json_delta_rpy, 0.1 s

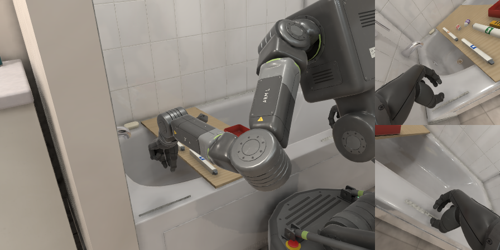R 280 -358 46, 0 0 -100, 99 -12 0, 24, tips 15 27 124, 24 66 125, 6 66 125, -10 40 66, -21 39 60. L 376 444 135, 0 -1 -100, -99 11 0, 22, tips 15 -29 124, 23 -66 125, 7 -66 125, -10 -40 66, -21 -39 60. Base. Camera -392 860 660, 77 -50 -41, -57 -82 -8

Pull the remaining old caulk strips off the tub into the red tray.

{"left": {"position": {"x": -2.9, "y": 7.5, "z": -17.4}, "grip": 0.25}}
